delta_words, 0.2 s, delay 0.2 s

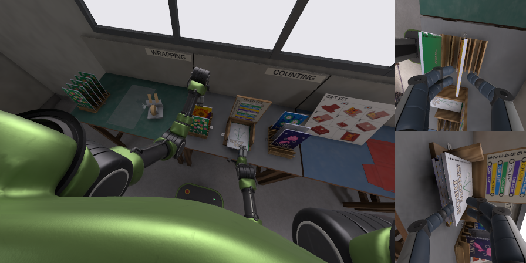R 290 830 304, 24 34 91, 9 -94 33, 22, tips 0 -20 145, 12 19 147, -12 19 147. L 24 656 558, -3 99 -12, 20 12 97, 25, tips 0 22 145, 12 -20 146, -12 -20 147. Base. Camera 1693, 0 88 47, 100 0 0

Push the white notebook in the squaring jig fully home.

R right 3 away 11 tipaway 0t500500500i500500500m500500500 L up 1 near 1t500499500i500500500m500499500 B500500500
